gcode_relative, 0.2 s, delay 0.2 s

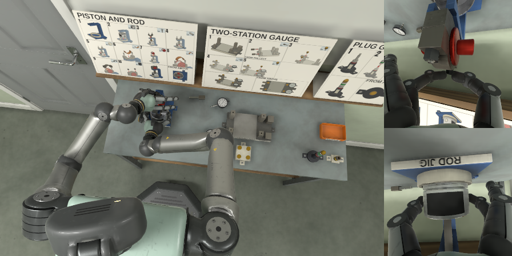R 561 60 57, 87 -1 -49, 0 100 0, 77, tips 0 -52 145, 23 78 145, 0 43 145, -23 77 145. L 599 52 220, 68 -30 -67, 35 93 -6, 7, tips 0 15 129, 23 -95 135, 0 -10 130, -23 -98 133. Base. Camera 156 -157 1307, 27 3 -96, 12 -99 0

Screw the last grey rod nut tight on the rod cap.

T1 G91 G1 X0.4 Y0.1 Z-0.2 A0.0 B0.0 C0.0 S61.9
T2 G91 G1 X-0.1 Y1.0 Z-0.2 A0.0 B-0.3 C-13.1 S0.0
T2 M100 (index) 0.0 4.6 3.1
T2 M100 (middle) 0.0 2.8 -0.8
T2 M100 (ring) 0.0 4.1 1.8
